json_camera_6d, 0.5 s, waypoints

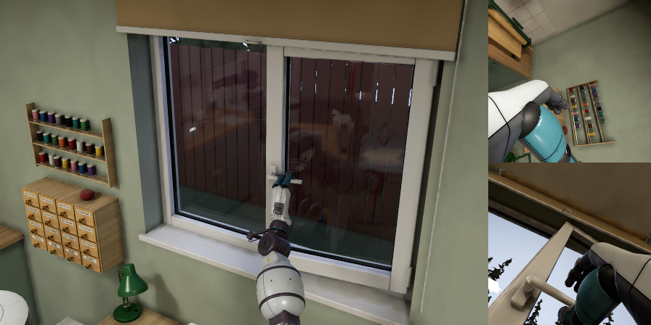R 155 77 1805, 36 -43 83, -3 -89 -45, 38, tips 21 29 153, 29 87 155, 6 87 154. L -1071 93 1709, 81 -33 48, 51 0 -86, 119, tips 21 14 152, 30 -130 154, 6 -130 154. Camera 2363, -1 -93 -37
{"right": {"position": [0.155, 0.077, 1.805], "rotation": [-0.931, -0.135, 0.340, -0.035, -0.892, -0.450], "gripper": 0.038, "thumb": [0.021, 0.029, 0.153], "index": [0.029, 0.087, 0.155], "middle": [0.006, 0.087, 0.154]}, "left": {"position": [-1.071, 0.093, 1.709], "rotation": [-0.286, -0.943, -0.173, 0.511, 0.003, -0.860], "gripper": 0.119, "thumb": [0.021, 0.014, 0.152], "index": [0.030, -0.130, 0.154], "middle": [0.006, -0.130, 0.154]}}

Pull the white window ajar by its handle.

{"right": {"position": [0.122, 0.132, 1.734], "rotation": [-0.932, -0.133, 0.338, -0.035, -0.893, -0.450], "gripper": 0.038, "thumb": [0.022, 0.029, 0.153], "index": [0.029, 0.087, 0.155], "middle": [0.006, 0.087, 0.154]}, "left": {"position": [-1.070, 0.093, 1.709], "rotation": [-0.286, -0.943, -0.173, 0.511, 0.003, -0.860], "gripper": 0.119, "thumb": [0.021, 0.013, 0.152], "index": [0.030, -0.130, 0.154], "middle": [0.006, -0.130, 0.154]}}
